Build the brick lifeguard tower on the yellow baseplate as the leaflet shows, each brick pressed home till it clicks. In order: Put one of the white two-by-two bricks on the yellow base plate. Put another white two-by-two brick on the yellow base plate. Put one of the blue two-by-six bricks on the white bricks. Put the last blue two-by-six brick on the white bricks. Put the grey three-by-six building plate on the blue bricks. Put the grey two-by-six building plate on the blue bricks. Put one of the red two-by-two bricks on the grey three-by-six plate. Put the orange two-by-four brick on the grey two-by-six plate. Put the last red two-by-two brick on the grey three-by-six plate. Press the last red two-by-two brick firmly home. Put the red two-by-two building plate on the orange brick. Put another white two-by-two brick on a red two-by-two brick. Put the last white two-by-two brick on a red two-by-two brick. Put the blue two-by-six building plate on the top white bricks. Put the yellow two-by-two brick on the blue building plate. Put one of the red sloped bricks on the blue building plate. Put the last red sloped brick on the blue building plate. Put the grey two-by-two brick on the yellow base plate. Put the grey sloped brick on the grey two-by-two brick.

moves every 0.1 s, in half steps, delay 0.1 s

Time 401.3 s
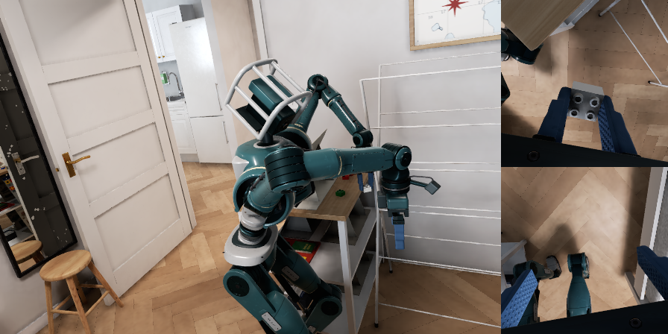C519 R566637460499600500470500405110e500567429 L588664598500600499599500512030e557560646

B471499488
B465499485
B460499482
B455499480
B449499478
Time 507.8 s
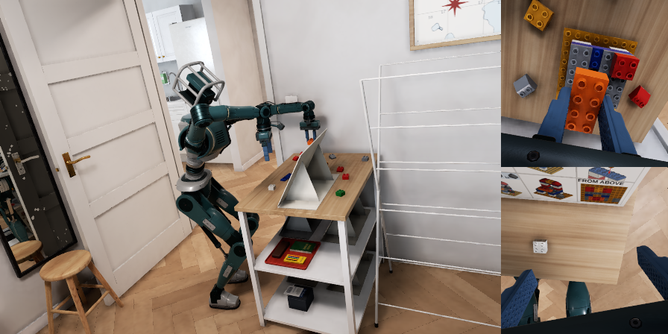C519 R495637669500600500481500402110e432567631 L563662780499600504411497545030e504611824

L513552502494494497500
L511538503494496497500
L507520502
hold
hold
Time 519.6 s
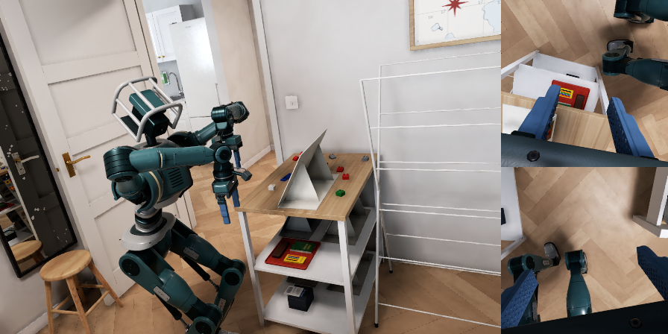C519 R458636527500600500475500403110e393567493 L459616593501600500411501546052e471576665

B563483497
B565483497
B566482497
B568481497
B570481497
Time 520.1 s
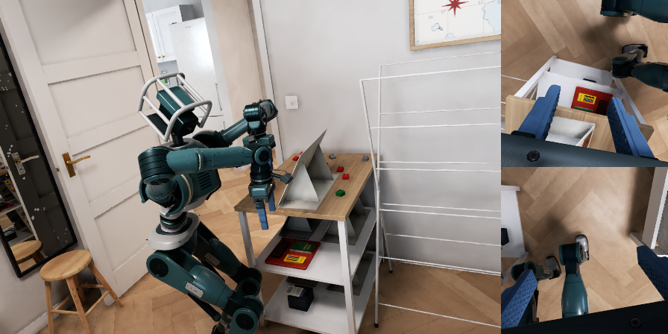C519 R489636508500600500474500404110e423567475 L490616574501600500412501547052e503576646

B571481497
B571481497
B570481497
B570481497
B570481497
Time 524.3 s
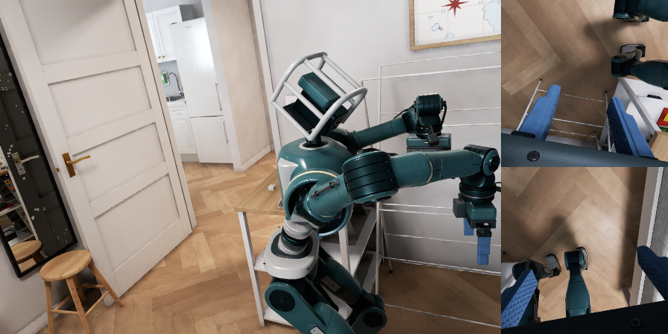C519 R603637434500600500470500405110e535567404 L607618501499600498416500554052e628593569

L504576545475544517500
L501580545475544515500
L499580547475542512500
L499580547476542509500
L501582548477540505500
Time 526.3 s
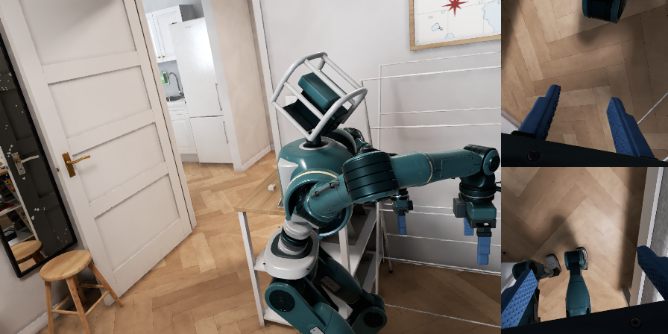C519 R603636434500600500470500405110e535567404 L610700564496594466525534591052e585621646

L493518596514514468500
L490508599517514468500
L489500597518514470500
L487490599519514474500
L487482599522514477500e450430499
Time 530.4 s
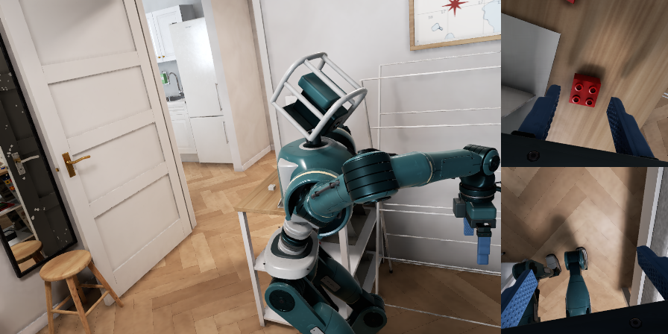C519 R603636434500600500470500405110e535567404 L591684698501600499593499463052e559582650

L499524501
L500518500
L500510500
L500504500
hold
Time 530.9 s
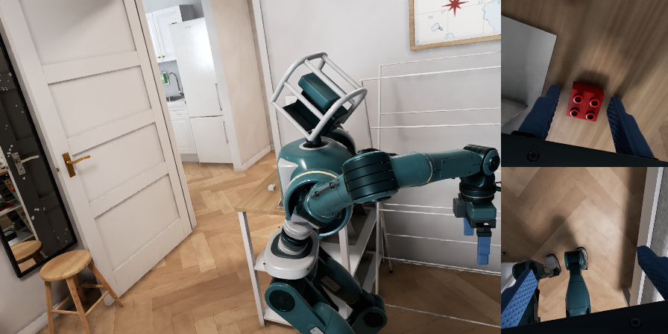C519 R603636434500600500470500405110e535567404 L591690698501600499593499464052e560586651

L501500499500500500460
L501500499500500500460
L500500500500500500460
L499500501500500500460
L500500500500500500466
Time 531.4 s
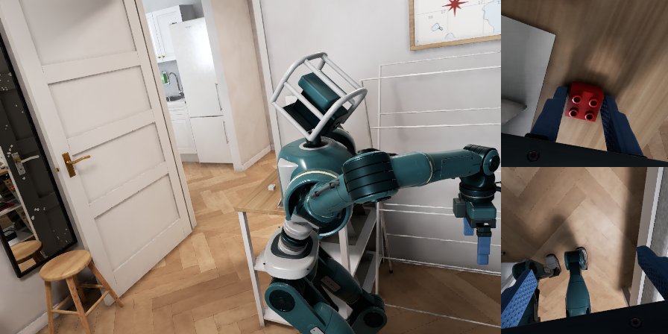C519 R603636434500600500470500405110e535567404 L592690698501600499593499464034e560586651

hold
L500496500
L500470500
L500440500
L499416501
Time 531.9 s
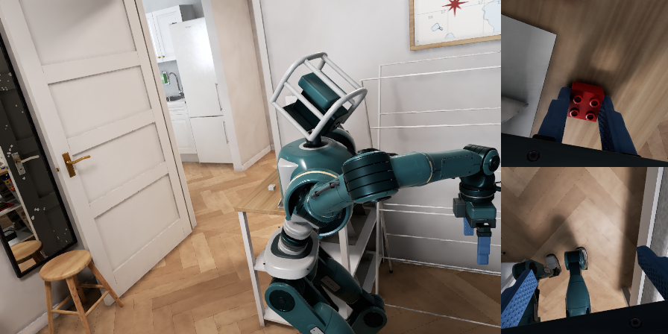C519 R603636434500600500470500405110e535567404 L592688698501600499593499464030e559584650

L500402500
L500396500
L500394500
L500394500
L500394500e475466479
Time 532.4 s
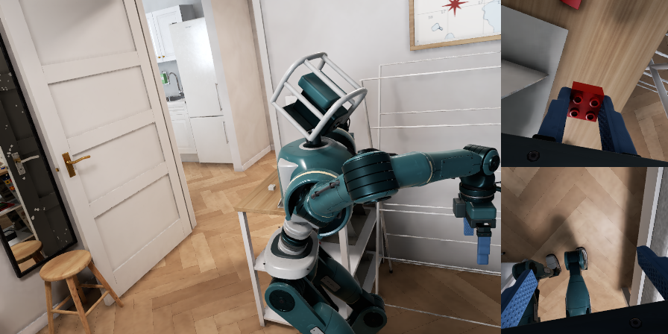C519 R603636434500600500470500405110e535567404 L591661698501600500593499464030e553570644

L500394500e469476485
L500396500e466488490
L500396500e472494493
L500402500e479502498
L500412500e484508504
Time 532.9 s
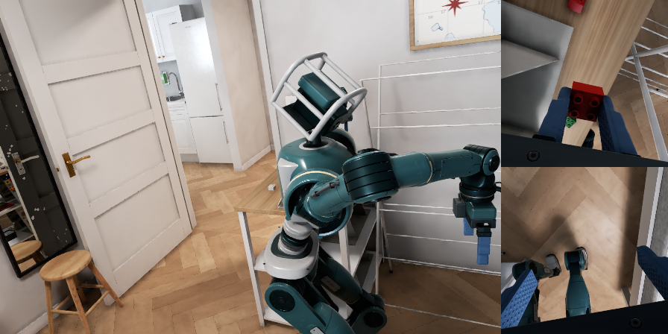C519 R603637434500600500470500405110e535567404 L591632698501600499593499463030e545564640

L500430500e494504503
L501462501e501500501
hold
L501502501
hold
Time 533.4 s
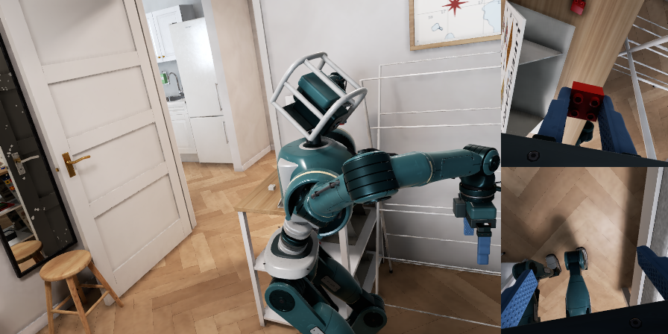C519 R603636434500600500470500405110e535567404 L591617698501600499593499463030e543565640

hold
Le491514508
Le482530516
L500500500e481538520
Le484542521
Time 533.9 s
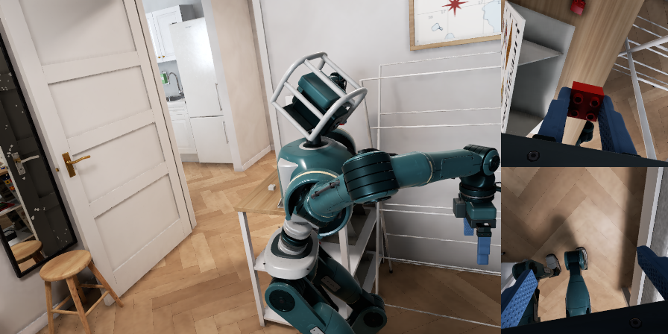C519 R603637434500600500470500405110e535567404 L591617698501600499593499463030e542568642

Le489542521
Le494536517
hold
hold
L500500500501500501500
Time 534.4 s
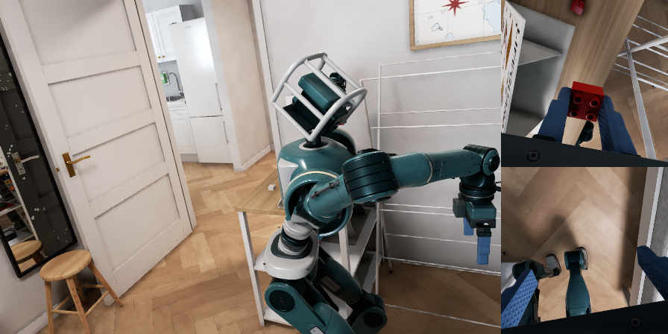C519 R603636434500600500470500405110e535567404 L591617698501600499593499463030e539577646

B498501500
B494502500
B488503500
B482504501
B477506501
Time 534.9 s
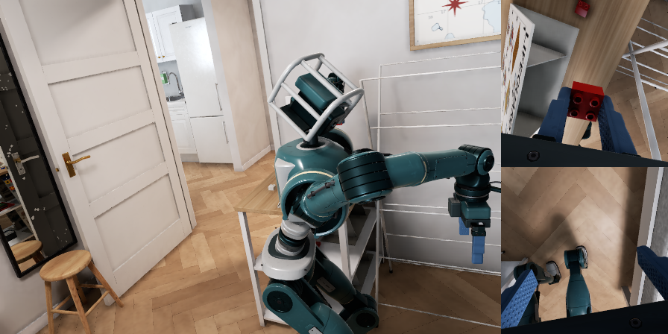C519 R600637436499600500470500405110e533567406 L588617700500600500593500463030e537577648

B473508501
B468509501
B464510501
B459511502
B455512502
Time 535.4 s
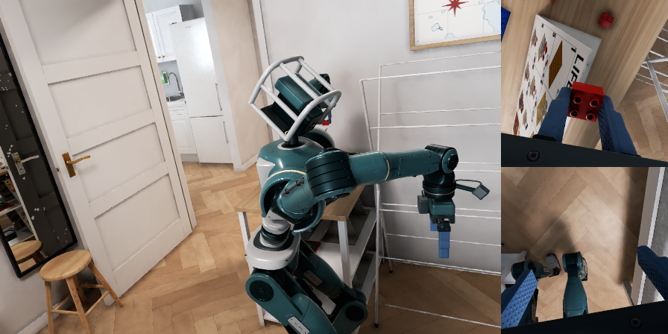C519 R585637446500600500470500404110e520567414 L572617710500600500593500464030e522577657

B451513502
B447514502
B444515502
B441516502
B438517502
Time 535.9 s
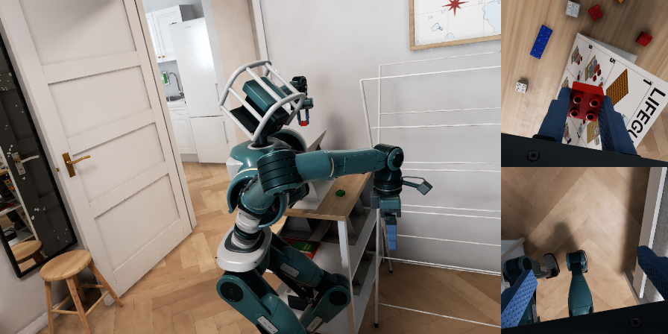C519 R560637462499600500471500404110e496567430 L545617726500600500594500465030e497577672

B436518502
B434518502
B432518502
B430519502
B429519503
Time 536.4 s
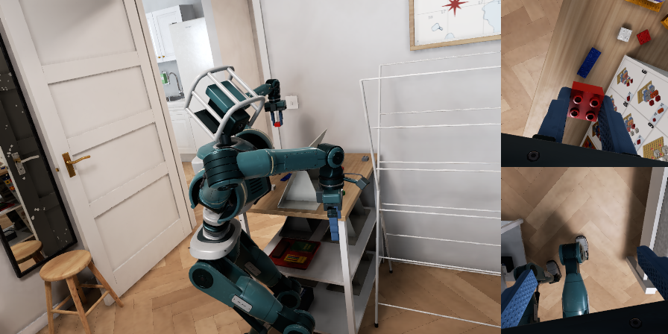C519 R529637483500600500472500404110e466567449 L512617746500600500594500465030e464577691

B429519503
B429519503
B430519502
B430519502
B431519502
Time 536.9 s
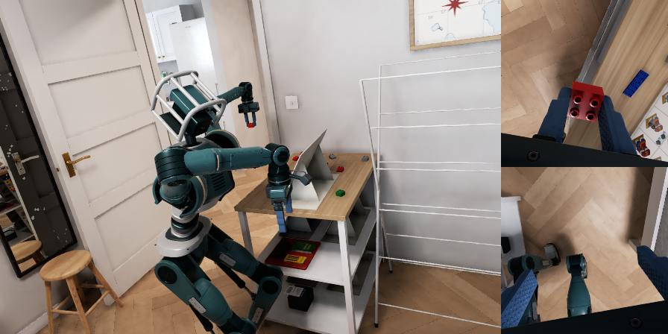C519 R495637504500600500473500404110e432567470 L475617767500600500594500466030e428577712

B433519503
B435518503
B437517502
B440516502
B443515502
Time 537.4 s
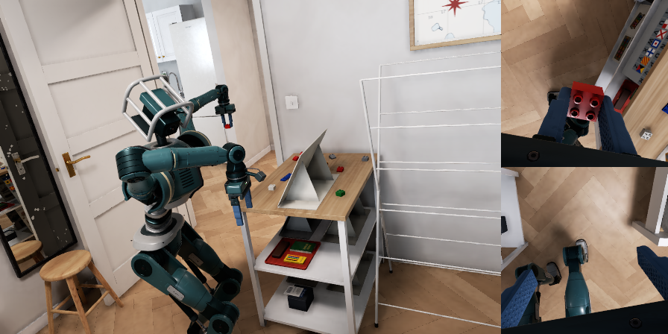C519 R463636524500600500474500404110e400567489 L441617787500600500594500467030e394577731

B446515502
B449514502
B453513502
B457511501
B462510501
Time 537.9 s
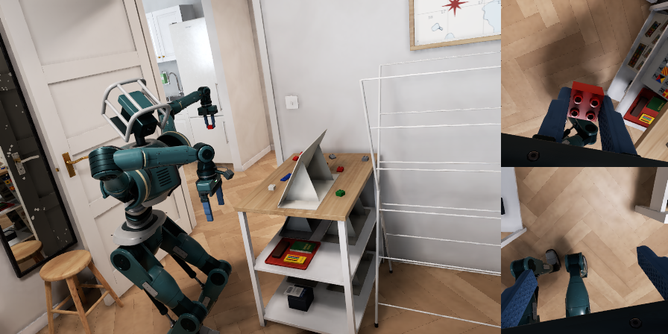C519 R439636539500600500474500403110e375567504 L414617802500600500595500468030e367577747

B467509501
B471508501
B476507501
B481505501
B487504500
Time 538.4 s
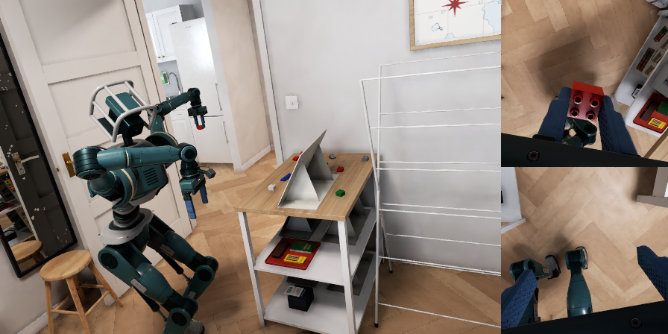C519 R424636548500600500475500403110e359567514 L399617810500600499595499468030e351577756

B492502500
hold
B500502500
B501505500
B502508501
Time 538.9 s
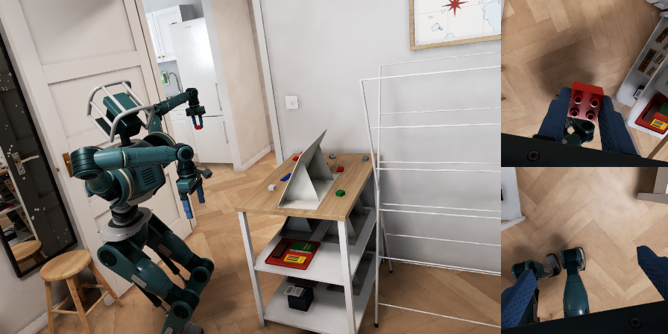C519 R422637550500600500475500403110e356567516 L397617812500600500595500468030e347577758

B503511501
B505514500
B506517500
B507520501
B507523501
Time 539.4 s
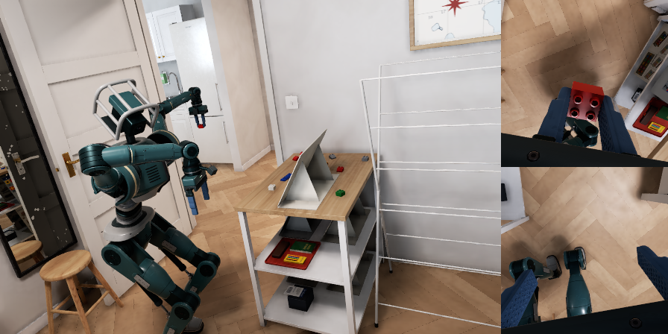C519 R426637556500600500475500403110e360567522 L401617819500600500595500468030e351577764

B508525501
B509527501
B510529501
B510532502
B510533502
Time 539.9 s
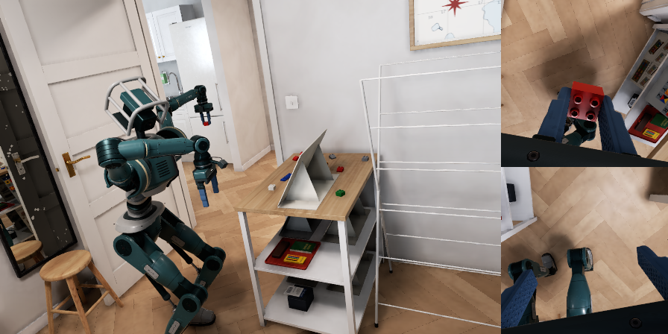C519 R435637570500600500475500403110e368567534 L408617832500600500595500469030e358577776

B511535501
B512536501
B513537502
B513538502
B513539501
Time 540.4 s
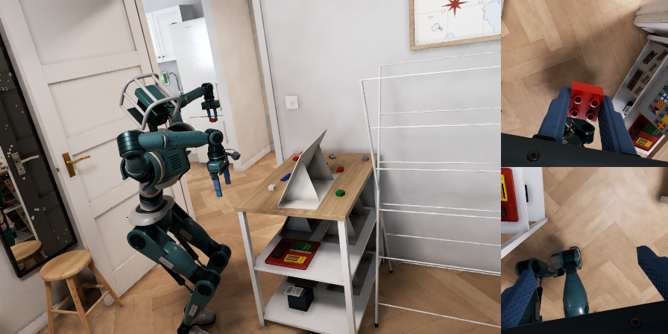C519 R446636588500600500476500403110e380567552 L418617850500600500595500469030e368577794

B513539501
B512539502
B512539502
B513538502
B513537501
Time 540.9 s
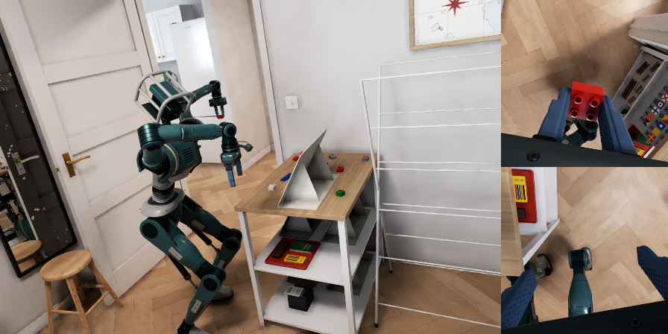C519 R459636608500600500477500403110e392567571 L428617870500600500595500470030e379577813

B512536501
B511535501
B511533502
B510532502
B510530501
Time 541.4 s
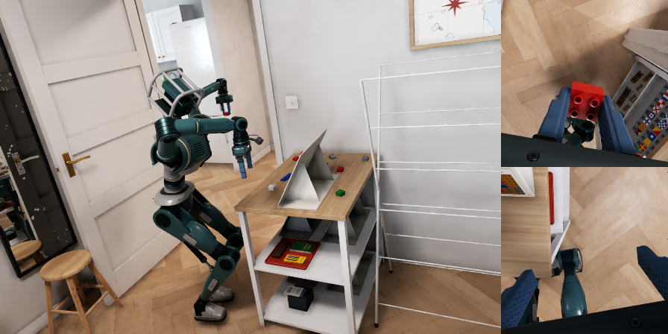C519 R470636626500600500477500403110e404567589 L438617888500600500596500471030e389577831

B509527501
B508525501
B507523501
B507520501
B506517501
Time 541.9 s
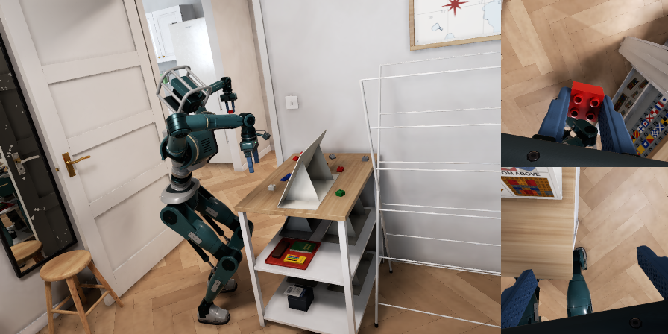C519 R478636639500600500478500403110e412567603 L445617901500600500596500471030e397577844

B505514500
B503511500
B502508500
B502505500
hold
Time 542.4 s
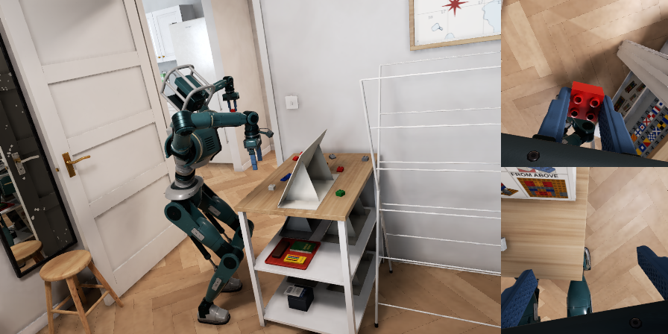C519 R481636645500600500478500403110e416567609 L448617907500600499596500471030e400577851

hold
hold
hold
hold
L511510474
L525522444
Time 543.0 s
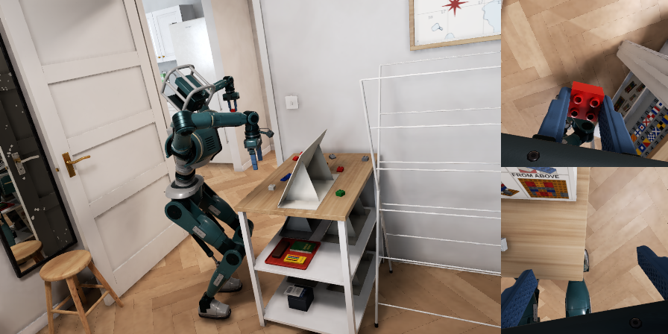C519 R481636645500600500478500403110e417567609 L449617907500600500596500471030e401577851

L535528429
L541532424499502499500
L543536420
L544538418
L547536421497502500500
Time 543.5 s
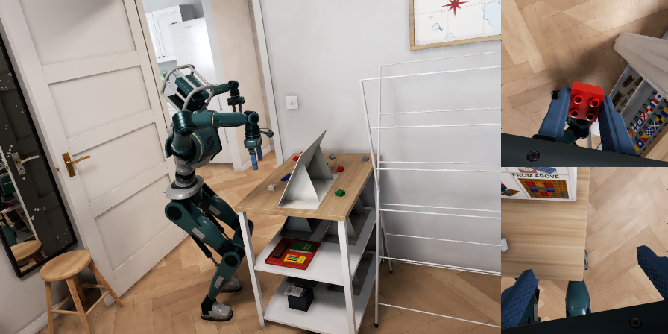C519 R481636645500600500478500403110e417567609 L458625888500600500595500470030e394576849

L551534423
L553534424499502499500
L555534424
L555534424500504500500
L555534427
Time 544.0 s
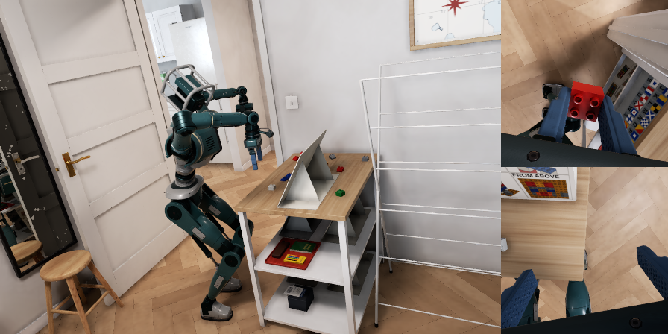C519 R481636645500600500478500403110e417567609 L472634866501600499595499469030e398577850

L557534429
L560534429499502499500
L564534430499504499500
L565534435
L568534438500502500500
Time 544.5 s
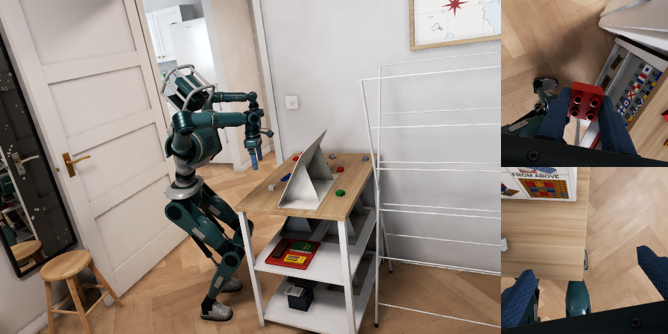C519 R481636645500600500478500403110e417567609 L488644847500600499594500466030e414581855

L569534439500504500500
L570534441
L573534444500502497500
L574534445
L576536447500502500500e598646467
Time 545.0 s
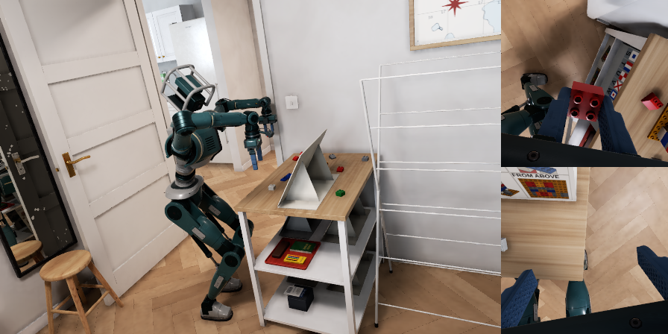C519 R481636645500600500478500403110e417567609 L506653830500600499593500464030e437602858

L576536447e597612449
L579534444501504499500e584568447
L577534445e574538448
L577534445500504497500e569524448
L576534447e565522443
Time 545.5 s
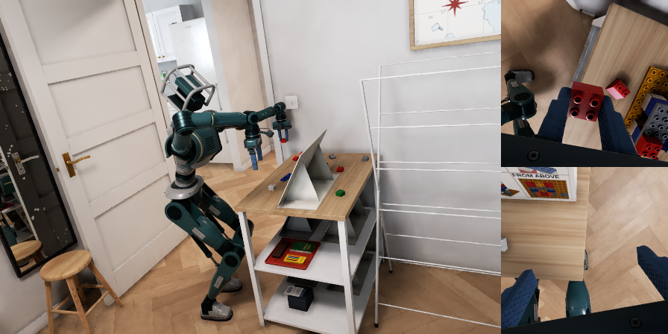C519 R481636645500600500478500403110e417567609 L527662815500600499593500462030e462628845

L576534449500504500500e562518437
L567530455e555514439
L561526460
L548522469500502497500
L536518477
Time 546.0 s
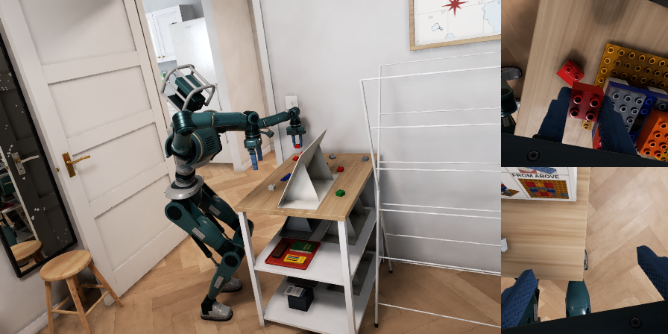C519 R481636645500600500478500403110e417567609 L546670801499600499592501460030e478633828

L519510488
L507502496
hold
hold
L515506486
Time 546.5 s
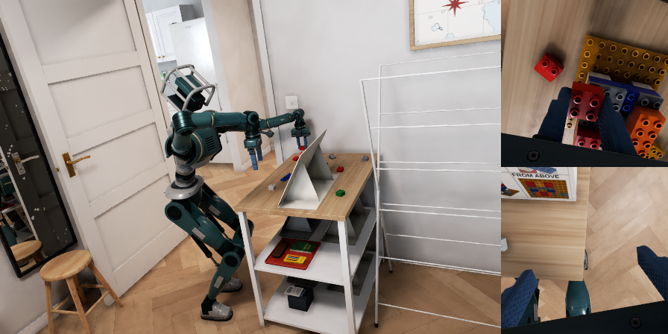C519 R481636645500600500478500403110e417567609 L551673798500600499591499460030e482633823

L528510477500502500500
L522508483
hold
hold
hold
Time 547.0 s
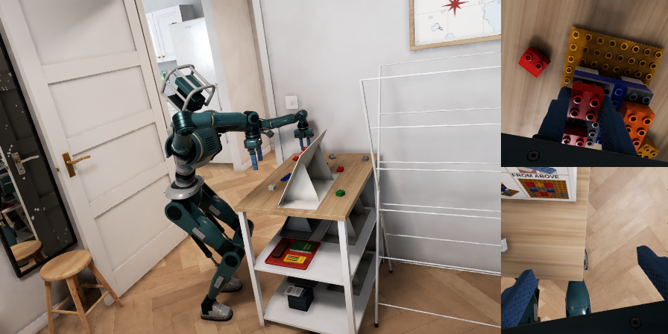C519 R481637645500600500478500403110e417567609 L555674795500600499591500459030e485632819

L499504499
L499506499
L500508500
L500506500
L500506500
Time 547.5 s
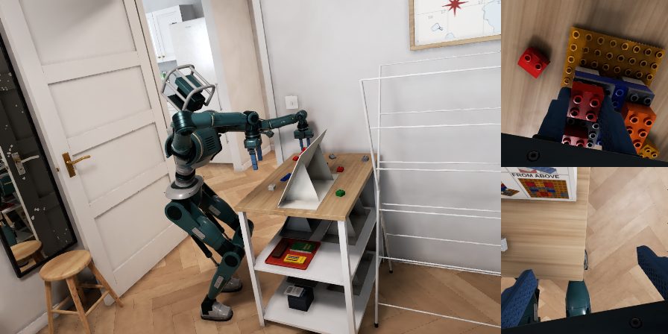C519 R481636645500600500478500403110e417567609 L555675795500600499591499459030e484633819

L500508500
L500512500
L500520500
L500524500
L500530500
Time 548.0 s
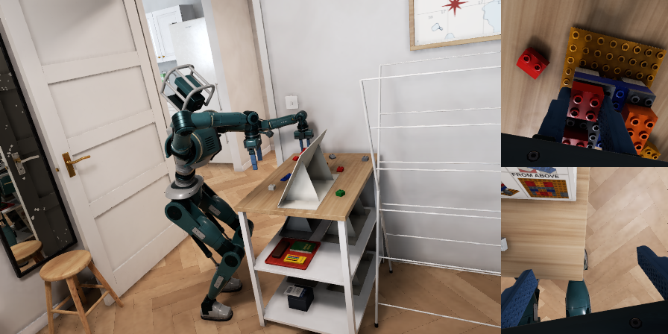C519 R481636645500600500478500403110e417567609 L555676795501600499591499459030e484633819

hold
L500528500499500501500
L500520500
L500510500
L500508500
hold
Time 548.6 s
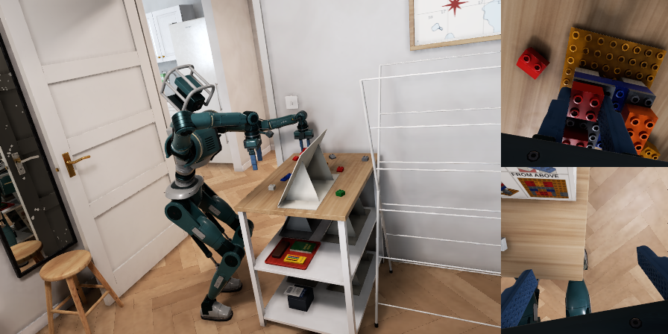C519 R481637645500600500478500403110e417567609 L555676795501600500591499459030e484633819

hold
hold
L500516500500500500500
L500522500
L500528500
L500532500
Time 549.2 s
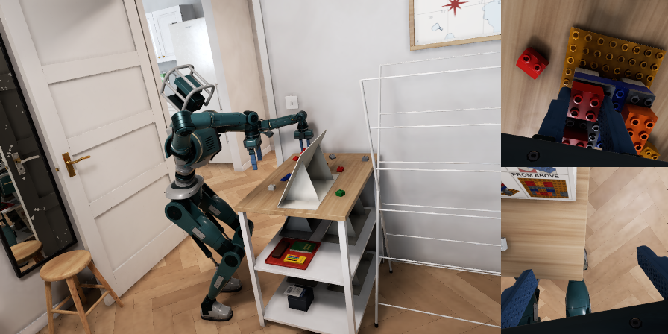C519 R481636645500600500478500403110e417567609 L555676795501600500591499459030e484633819

L500534500
L500532500
L500522500
L500510500
L500508500
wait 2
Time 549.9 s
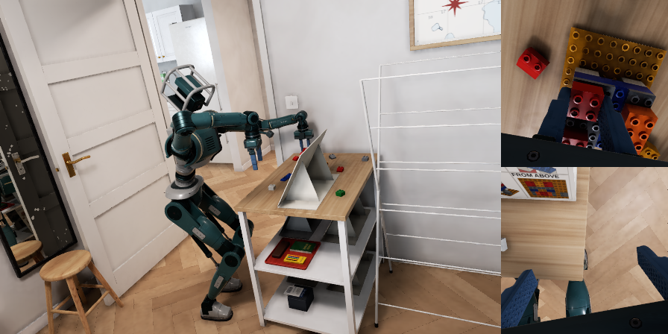C519 R481637645500600500478500403110e417567609 L555676795501600500591499459030e484633819

hold
L500508500500500500510
L500508500500500500509
hold
hold
L499496499
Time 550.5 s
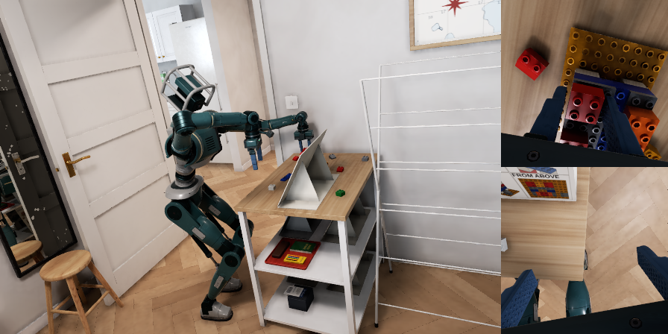C519 R481636645500600500478500403110e417567609 L555677795501600500591499459039e484633819

L500476500
L501458501
L500468500
hold
L501500501
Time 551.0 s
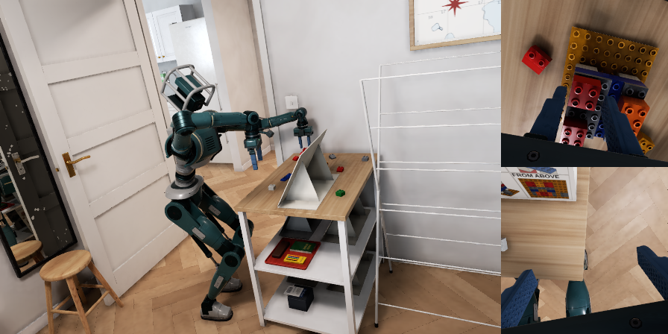C519 R481636645500600500478500403110e417567609 L555671794501600500591499459039e485631819

L501500504499500501461
hold
L500500500
hold
hold
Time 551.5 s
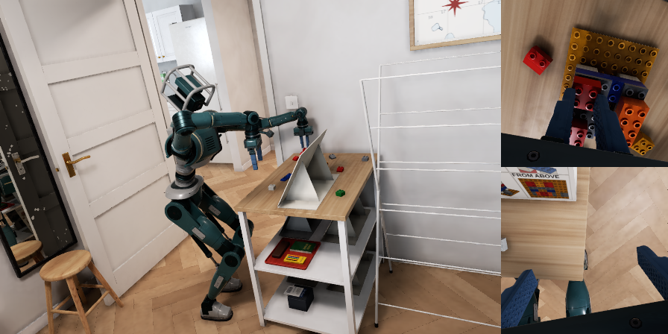C519 R481636645500600500478500403110e417567609 L555671795500600499591499459017e485630819

hold
L500502500
L500508500
L500514500
L500518500
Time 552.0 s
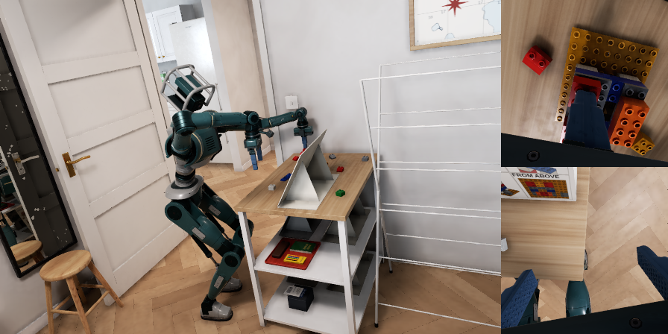C519 R481636645500600500478500403110e417567609 L555671795500600499591499459000e485631819

L500528500
L500536500
L500542500
hold
L500540500
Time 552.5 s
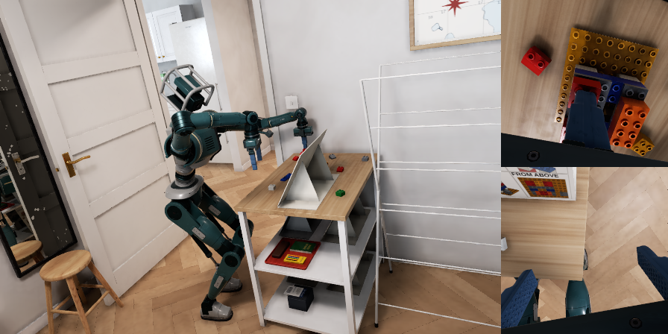C519 R481636645500600500478500403110e417567609 L555671795502600499591498459000e485631819

L500526500
L500510500
L500508500
hold
hold
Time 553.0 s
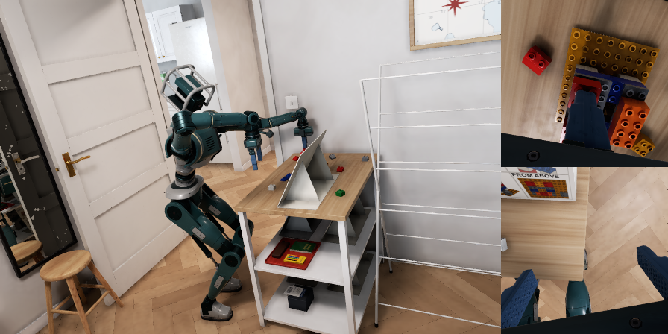C519 R481637645500600500478500403110e417567609 L555671795500600499591499459000e485631819

hold
L500500500
L500496500
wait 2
L500506500
L500514500
